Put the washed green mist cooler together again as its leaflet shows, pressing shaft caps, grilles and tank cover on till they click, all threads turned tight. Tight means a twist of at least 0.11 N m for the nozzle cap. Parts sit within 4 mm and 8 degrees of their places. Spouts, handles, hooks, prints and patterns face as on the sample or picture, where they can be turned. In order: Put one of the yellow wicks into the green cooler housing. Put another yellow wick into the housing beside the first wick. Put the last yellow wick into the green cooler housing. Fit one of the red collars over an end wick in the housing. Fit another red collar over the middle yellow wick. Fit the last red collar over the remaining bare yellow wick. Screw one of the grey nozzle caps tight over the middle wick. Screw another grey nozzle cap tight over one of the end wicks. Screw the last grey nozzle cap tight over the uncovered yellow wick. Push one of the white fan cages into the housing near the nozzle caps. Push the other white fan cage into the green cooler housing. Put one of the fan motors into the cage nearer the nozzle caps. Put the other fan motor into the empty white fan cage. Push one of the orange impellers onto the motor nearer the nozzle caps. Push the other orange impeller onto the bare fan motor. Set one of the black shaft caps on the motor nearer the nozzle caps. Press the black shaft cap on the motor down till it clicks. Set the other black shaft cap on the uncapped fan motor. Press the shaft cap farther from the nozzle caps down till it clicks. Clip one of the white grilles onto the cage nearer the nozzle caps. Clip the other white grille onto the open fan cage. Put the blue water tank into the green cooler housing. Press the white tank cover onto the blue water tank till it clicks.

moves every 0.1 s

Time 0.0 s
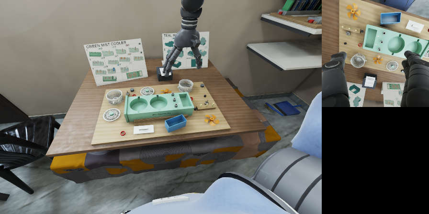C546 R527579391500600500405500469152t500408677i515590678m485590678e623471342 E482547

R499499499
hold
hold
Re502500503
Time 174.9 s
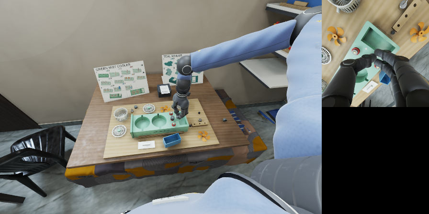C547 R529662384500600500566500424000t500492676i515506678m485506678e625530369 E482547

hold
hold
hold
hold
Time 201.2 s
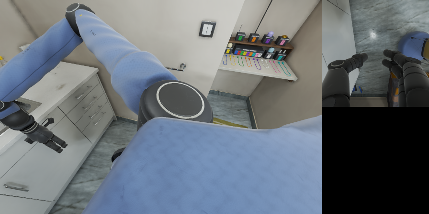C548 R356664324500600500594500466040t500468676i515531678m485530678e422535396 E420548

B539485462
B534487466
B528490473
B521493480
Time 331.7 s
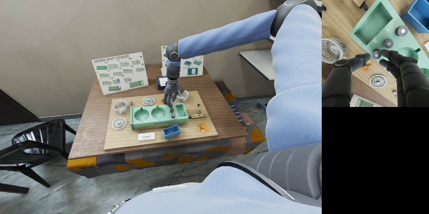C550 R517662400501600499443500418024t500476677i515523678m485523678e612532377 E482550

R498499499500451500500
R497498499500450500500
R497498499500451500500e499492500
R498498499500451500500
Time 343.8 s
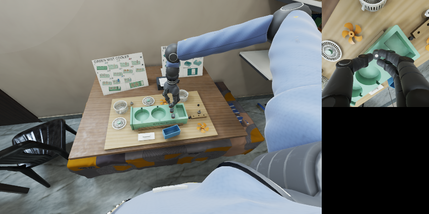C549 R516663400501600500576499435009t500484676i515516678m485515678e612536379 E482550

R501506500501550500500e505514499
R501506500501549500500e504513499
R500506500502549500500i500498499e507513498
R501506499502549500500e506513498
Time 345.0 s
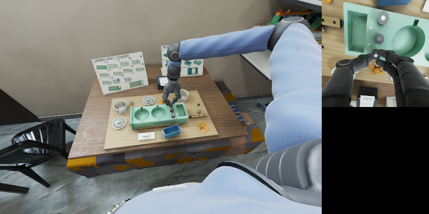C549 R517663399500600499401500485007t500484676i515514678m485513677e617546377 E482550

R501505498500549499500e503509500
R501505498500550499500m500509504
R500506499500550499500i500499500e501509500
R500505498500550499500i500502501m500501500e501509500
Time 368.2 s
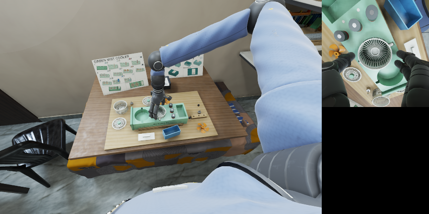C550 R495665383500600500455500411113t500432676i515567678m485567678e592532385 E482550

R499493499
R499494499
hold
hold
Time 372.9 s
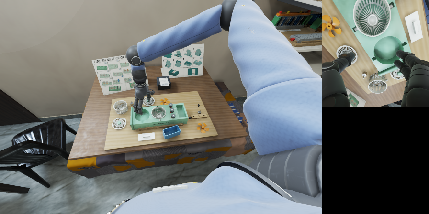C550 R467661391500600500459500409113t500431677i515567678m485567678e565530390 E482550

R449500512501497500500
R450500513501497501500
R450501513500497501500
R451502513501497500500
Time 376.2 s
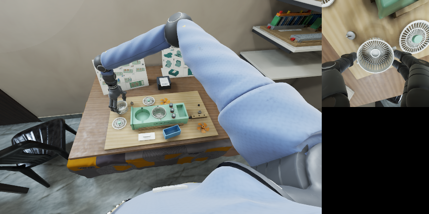C550 R421678405500600500467500406095t500439677i515556678m485557678e518545388 E482550

Rt500501500i500497500m500497500
Rt500510500i500495500m500494500
Rt500514500i500489500m500489500
R499498499
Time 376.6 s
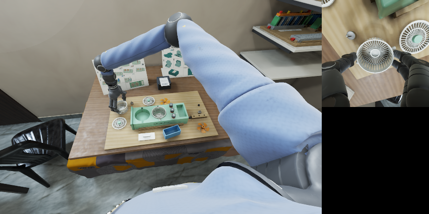C550 R421678405500600500467500406094t500439677i515555678m485556678e518545388 E482550

R499493499t500516499i500485499m500484499
R500487499
R501476498e500484499
R503466496
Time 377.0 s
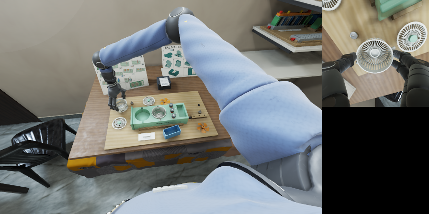C550 R421671405500600500467500406093t500439676i515554678m485555678e519541387 E482550

R509458492
R518455488
R528460483
R536469478
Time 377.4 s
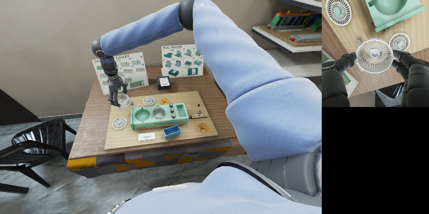C550 R431654400499600501467501406093t500439676i515554678m485555678e530529389 E482550

R541481475e540486503
R544490472e541489502
R546497471
R545501472
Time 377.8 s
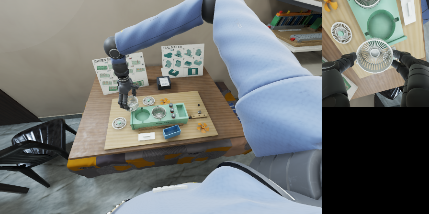C550 R450650389499600501467501406093t500439676i515554678m485555678e549523390 E482550

R541504474
R536507477
R528510481
R519512487
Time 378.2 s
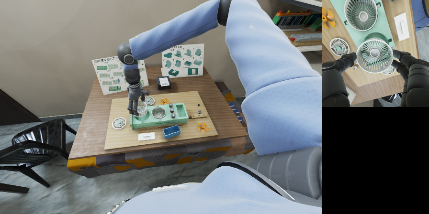C550 R464654380499600501467501405093t500439676i515554678m485555678e563525390 E482550

R510511493
R503509496e501506501
Re498501500
hold
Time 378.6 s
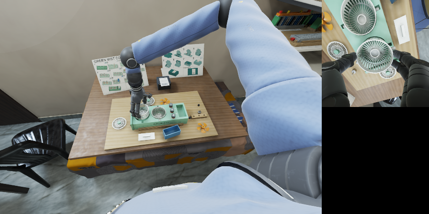C550 R466657379500600500467500406093t500439676i515554678m485555678e564527390 E482550

hold
hold
hold
hold
R500503499
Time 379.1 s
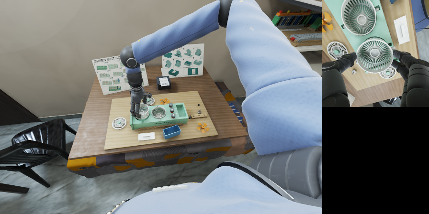C550 R466657379500600500467500406093t500439676i515554678m485555678e564527390 E482550

R500506499
R501508498
R500508498
R500509499
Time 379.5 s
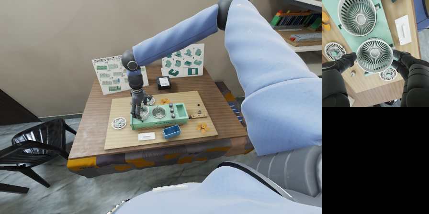C550 R466661379500600500467500406093t500439676i515554678m485555678e564530390 E482550

R499509499
R500510498
R501512499
R500513499
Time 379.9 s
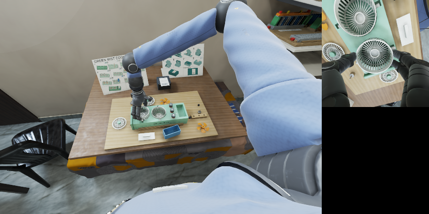C549 R466665379500600500467500406093t500439676i515553678m485555678e564532391 E482550

R500512499
R500510499
R500508499
hold
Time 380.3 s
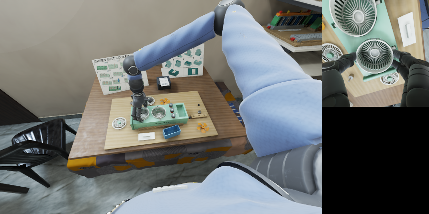C550 R466668379500600500467500405093t500439676i515554678m485555678e563535391 E482550

hold
R500503499
hold
Rt500513500i500490500m500490500
Rt500504500i500497500m500496500
Rt500499500i500501500m500501500
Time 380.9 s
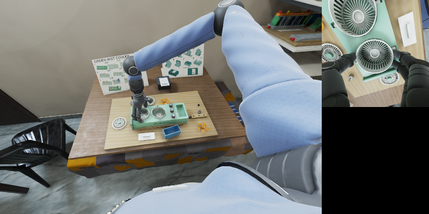C550 R466668379500600500467500405094t500438676i515554678m485555678e563535391 E482550

Rt500498500i500502500m500502500
Rt500497500i500503500m500503500
Rt500496500i500504500m500504500
Rt500493500i500512500m500511500
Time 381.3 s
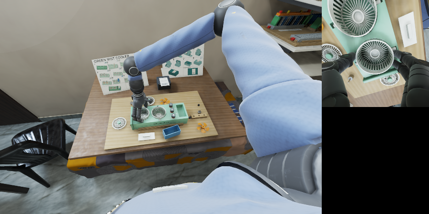C550 R466669379500600500467500406100t500435676i515557678m485558678e563536391 E482550

Rt500496500i500513500m500512500
R499499498t500499500i500512500m500511500
Ri500503500m500507500
Ri500498500
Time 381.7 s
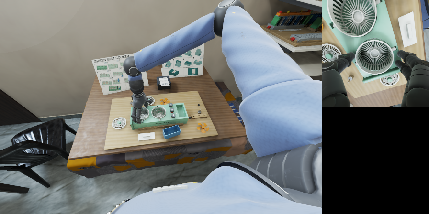C550 R466669379500600500467500406116t500432676i515570678m485570678e563536391 E482550

Rm500499500
R500498499m500497500
R500494499m500496500
R499489499m500497500
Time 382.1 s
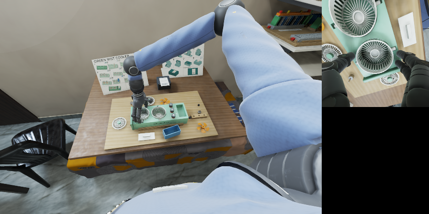C550 R467668379500600500467500406114t500432676i515567678m485569678e563535391 E482550

R499488499
R499490498m500498500e500493499
R499494498m500499500
R499497499
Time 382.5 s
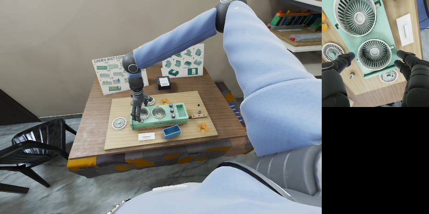C550 R466665379500600500467500406113t500432676i515567678m485567678e563532391 E482550

hold
hold
hold
R499496499
R498495500
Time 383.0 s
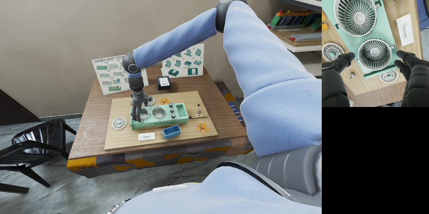C550 R466664379500600500467500406113t500432676i515567678m485567678e563532391 E482550

R498494500
R499495500
hold
hold
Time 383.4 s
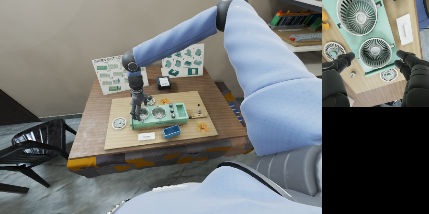C550 R466663380500600500467500406113t500432676i515567678m485567678e564531390 E482550

hold
Rt500508500i500491500m500491500
Rt500512500i500487500m500487500
Ri500487500m500487500
Rt500506500i500494500m500494500
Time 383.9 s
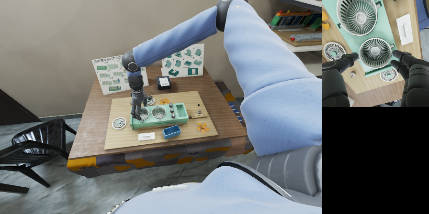C550 R466663380500600500467500406091t500442676i515556678m485556678e564531390 E482550

Rt500504500i500494500m500495500
Rt500505500i500495500m500496500
Rt500498500i500496500m500496500
Rt500513499i500486499m500486499
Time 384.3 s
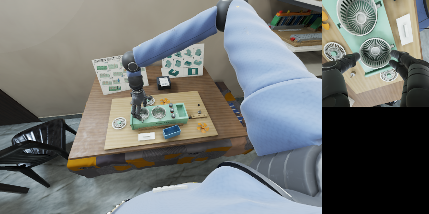C550 R466663380500600500467500406082t500445676i515550678m485550678e564531390 E482550

Rt500505500i500497500m500497500
Rt500516499i500491500m500491500
R499500499t500496501i500506501m500506501
R499503499
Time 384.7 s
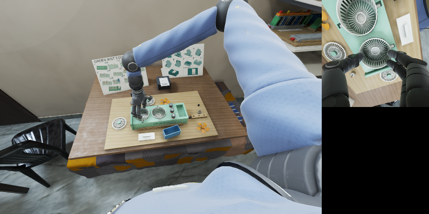C550 R466663380500600500467500406068t500454676i515545678m485545678e563531391 E482550

R499506498
R499507498t500497500
R500508499i500502500m500502500
R500510499i500502500
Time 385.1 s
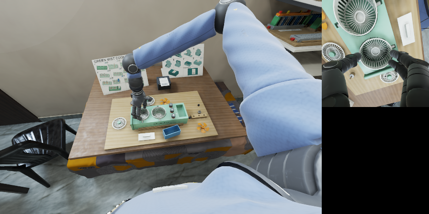C549 R466666380500600500467500405076t500450676i515549678m485549678e563533391 E482550

R500510499
R500509498t500498500m500501500
R500510498
Ri500502501
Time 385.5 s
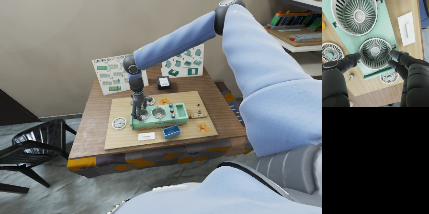C549 R466667380499600499467499405077t500449676i515548677m485548677e563535392 E482550

R500509498501500499500i500503501m500503501
hold
hold
R500506498t500499501i500504502
R500502498m500504502
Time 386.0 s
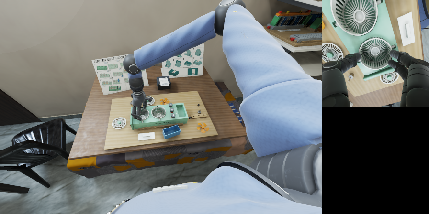C549 R466667380499600498468498405077t500449676i515548677m485548677e563535392 E482550

R500497498i500504502
R500493497
R499491497m500499500
R499491498t500501499i500499499m500498499
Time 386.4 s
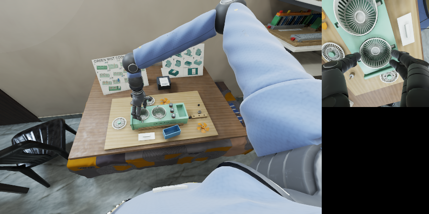C550 R466665379500600500468500405081t500448677i515552679m485552679e564533391 E482550

Ri500498499m500497499
R500498499i500498499
hold
hold
hold
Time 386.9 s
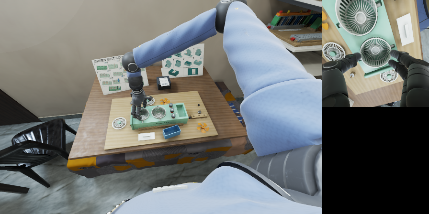C550 R466664380500600500467500405078t500449676i515550678m485549678e563532391 E482550

R498495500t500509500i500492500m500492500e497496499
R495492504500499500500t500512500i500488500m500488500
R489491512500497500500t500512500i500488500m500488500
R483492520500494500500t500512500i500488500m500488500
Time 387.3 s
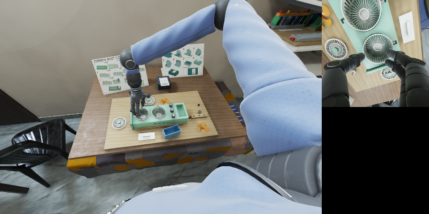C550 R463661384500600500471500404055t500461676i515538678m485538678e562530391 E482550

R476494529500491500500t500511500i500488500m500488500
R472495535501488500500t500511500i500488500m500488500e472495500
R470497537501486500500t500511500i500488500m500488500
R469498537501486500500t500504500i500496500m500497500
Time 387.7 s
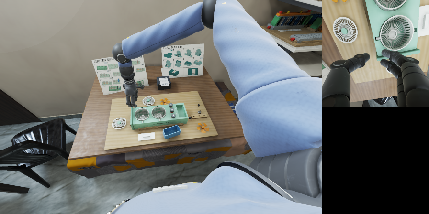C550 R451660399500600499489500401027t500475676i515524678m485524678e551528390 E482550

R470502537501486500500t500507498i500494498m500494498
R471505537501487500500t500502500i500496500m500496500
R475510532501488500500t500503501i500496500m500496500e467508498
R479514525501490501500t500502501i500497501m500497501e471510498
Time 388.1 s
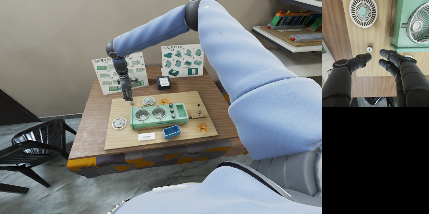C550 R440664414501600499508499400019t500478676i515520678m485520678e536530389 E482550

R486516516501493501500t500506498i500495498m500495498
R492517509501496500500t500517493i500487495m500487495
R496513504t500504499i500497499m500497499
R499508500t500506498i500495499m500495499
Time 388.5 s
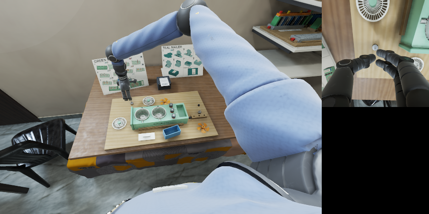C550 R437670418501600499513499401001t500488673i515512675m485512675e530534389 E482550

R500503498t500491504i500507503m500507503
hold
hold
Ri500502501m500502501
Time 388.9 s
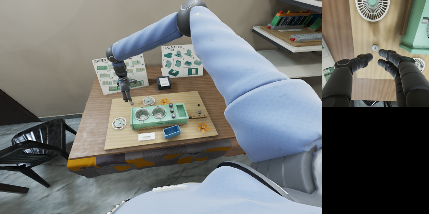C550 R437671418500600500513500401015t500481676i515518678m485518678e530535389 E482550

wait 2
R500502500
R501506501
R502512501
R501516501
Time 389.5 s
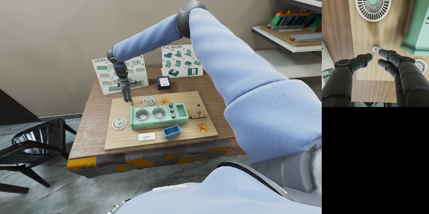C550 R437674419500600500513500401015t500481676i515518678m485518678e530537390 E482550

R500516500
R500513499
R499508499
R499505499
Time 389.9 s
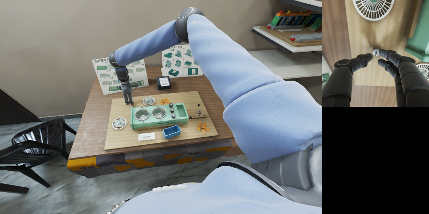C550 R437680419501600500513500401015t500481676i515518678m485518678e529542390 E482550

hold
hold
hold
Rt500504500i500495500m500495500
hold
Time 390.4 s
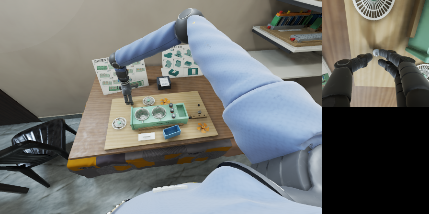C550 R437681419500600500513500401013t500482676i515517678m485517678e529542390 E482550

Rt500504500i500495500m500495500
Rt500504500i500495500m500495500
Rt500504500i500495500m500495500
Rt500504501i500494500m500495500
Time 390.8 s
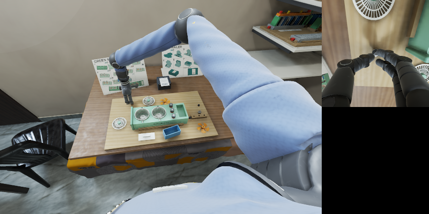C550 R437681419500600500513500401003t500486676i515512678m485512678e529542390 E482550

Rt500504501m500496500
Rt500502499i500498499m500498499
Rt500506496i500494497m500496498
Rt500511494i500490495m500492496
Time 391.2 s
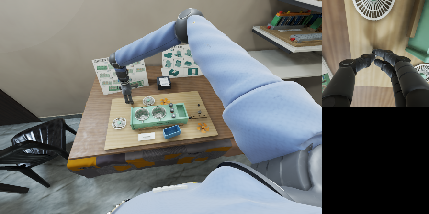C550 R437681419500600500513500401000t500490676i515509679m485507677e529542390 E482550

Rt500511494i500489495m500492496
Rt500511495i500488495m500493497
R500496498
R500491498t500510496
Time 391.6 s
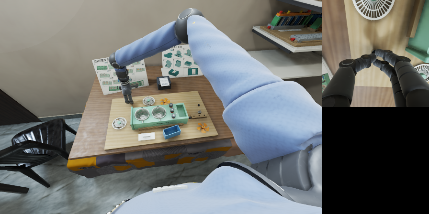C550 R437681419500600500513500401000t500491675i515509678m485503676e529542390 E482550

R501481498
R503471496
R510463492e511475499
R520461486499500499500
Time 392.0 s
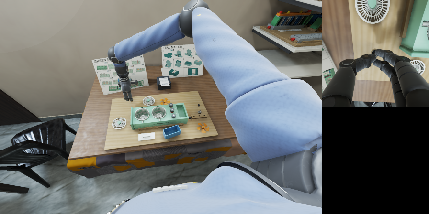C550 R440670417500600500513500401000t500492675i515509678m485503676e533534389 E482550

R530463480498500498500
R538472475497500498500
R543482472497500498500
R544490470497500498500
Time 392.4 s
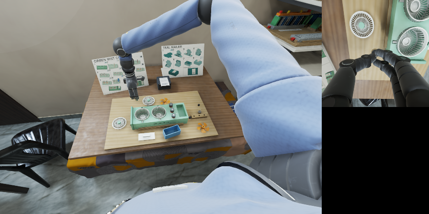C550 R453658410502600498513498401000t500492675i515509678m485503676e550524390 E482550

R544495470e537494499
R545497470498500497500
R545499470497500497500
R544501470
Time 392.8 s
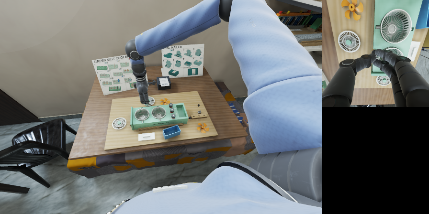C550 R474657396505600496513495401000t500492675i515509678m485503676e567522389 E482550

R540501473498500498500
R534501477e527499495
R526502481
R520502485498500499500
